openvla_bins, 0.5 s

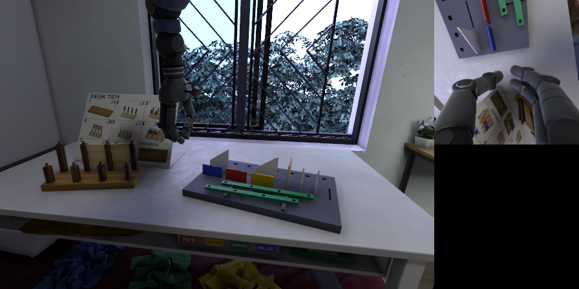R -113 -30 723, 5 92 39, -59 35 -73, 13, tips 0 -19 177, 15 17 178, -15 17 178. Base. Camera 367, 1 -95 -31

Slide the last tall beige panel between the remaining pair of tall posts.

196 136 118 122 192 154 22 128 128 128 128 128 128 128 128 128 128 128 128
